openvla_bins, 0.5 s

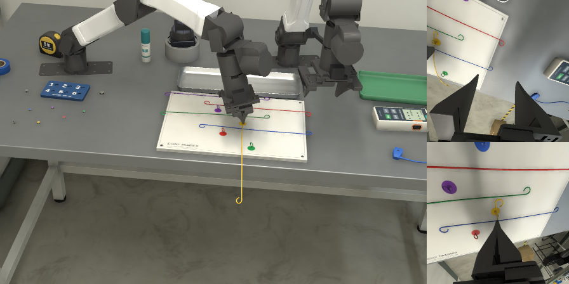R 70 -55 1545, 21 86 47, 97 -23 -1, 0. L 255 -118 1511, -6 83 56, 99 -1 12, 75. Camera 1714, 3 -80 -60

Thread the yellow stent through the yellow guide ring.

129 126 126 127 128 128 122 128 128 128 128 128 128 255
